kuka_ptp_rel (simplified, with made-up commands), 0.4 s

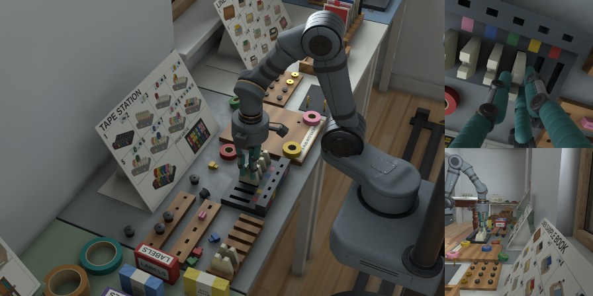R joints 21 -32 10 136 -10 40 -62, 447 -9 76, 0 0 -100, -88 47 0, 20. Torso joints 668. Base. Camera -16 1084 1232, 33 -67 -67, -90 -44 -1

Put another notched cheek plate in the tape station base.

PTP_REL {A1 0.08, A2 0.09, A3 0.70, A4 0.07, A5 0.24, A6 -0.88, A7 0.07}
GRIP(11.7)
